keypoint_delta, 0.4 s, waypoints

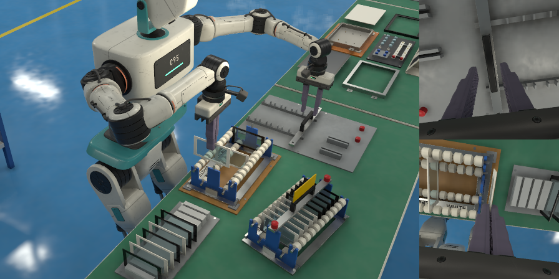R 30 897 1186, -1 100 -1, -51 -1 -86, 1. L 410 1026 1589, 0 100 0, -86 0 51, 37. Base. Camera 1116, 2 60 80, 100 -3 0

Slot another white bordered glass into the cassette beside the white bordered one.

R549515584499500497503500505 L501500500498501500498501500 B500500500
